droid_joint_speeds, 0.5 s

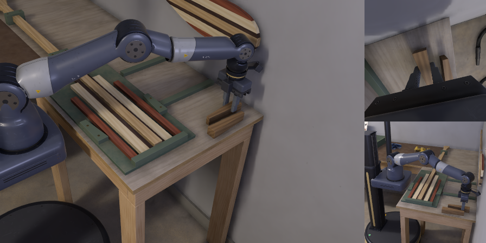R joints 25 76 17 0 87 -25, 680 -283 883, 0 0 -100, 0 -100 0, 28. Torso joints 487. Base. Camera -167 -933 1670, 53 55 -64, 76 -65 7

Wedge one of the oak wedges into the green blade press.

[0.00, -0.05, -0.06, 0.00, 0.12, -0.01, 1.00, 0.000, 0.000, 0.000, 0.000]
